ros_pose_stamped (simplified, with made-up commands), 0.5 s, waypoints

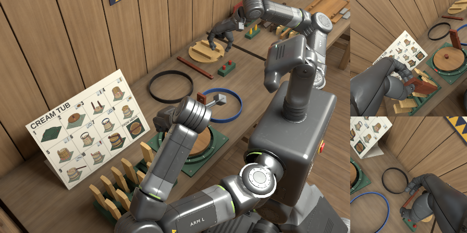R 400 -330 303, 0 0 -100, 99 16 0, 40, tips 15 20 124, 24 74 126, 6 74 125, -10 40 66, -22 39 59. L 292 192 371, 3 -2 -100, -91 40 -3, 6, tips 15 -37 123, 24 -59 125, 7 -59 125, -10 -42 56, -22 -42 51. Base. Camera -66 707 1146, 38 -55 -74, -85 -53 -4
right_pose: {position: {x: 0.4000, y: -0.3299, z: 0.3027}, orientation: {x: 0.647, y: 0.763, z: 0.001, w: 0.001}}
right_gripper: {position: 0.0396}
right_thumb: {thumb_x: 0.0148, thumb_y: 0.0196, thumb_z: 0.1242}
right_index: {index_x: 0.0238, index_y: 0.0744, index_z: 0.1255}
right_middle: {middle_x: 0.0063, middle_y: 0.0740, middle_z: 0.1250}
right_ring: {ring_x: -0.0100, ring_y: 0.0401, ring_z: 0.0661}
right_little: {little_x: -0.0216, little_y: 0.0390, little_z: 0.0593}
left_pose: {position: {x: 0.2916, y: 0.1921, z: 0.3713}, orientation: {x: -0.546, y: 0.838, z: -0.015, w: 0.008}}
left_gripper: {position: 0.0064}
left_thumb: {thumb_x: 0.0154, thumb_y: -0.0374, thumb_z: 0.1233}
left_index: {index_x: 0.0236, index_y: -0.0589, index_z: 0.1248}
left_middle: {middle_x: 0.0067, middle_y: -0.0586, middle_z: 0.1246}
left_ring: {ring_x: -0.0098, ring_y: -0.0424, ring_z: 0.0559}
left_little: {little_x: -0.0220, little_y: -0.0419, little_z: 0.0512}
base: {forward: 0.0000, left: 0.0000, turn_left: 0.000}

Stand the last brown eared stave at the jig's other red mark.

right_pose: {position: {x: 0.3998, y: -0.3305, z: 0.3023}, orientation: {x: 0.647, y: 0.763, z: 0.001, w: 0.001}}
right_thumb: {thumb_x: 0.0148, thumb_y: 0.0190, thumb_z: 0.1242}
right_ring: {ring_x: -0.0101, ring_y: 0.0400, ring_z: 0.0662}
right_little: {little_x: -0.0211, little_y: 0.0390, little_z: 0.0590}
left_pose: {position: {x: 0.3120, y: 0.1337, z: 0.3474}, orientation: {x: -0.773, y: 0.634, z: -0.013, w: 0.012}}
left_gripper: {position: 0.0000}
left_thumb: {thumb_x: 0.0164, thumb_y: -0.0554, thumb_z: 0.1163}
left_index: {index_x: 0.0221, index_y: -0.0503, index_z: 0.1216}
left_middle: {middle_x: 0.0059, middle_y: -0.0496, middle_z: 0.1205}
left_ring: {ring_x: -0.0099, ring_y: -0.0420, ring_z: 0.0560}
left_little: {little_x: -0.0214, little_y: -0.0411, little_z: 0.0515}
base: {forward: -0.0002, left: -0.0001, turn_left: 0.000}
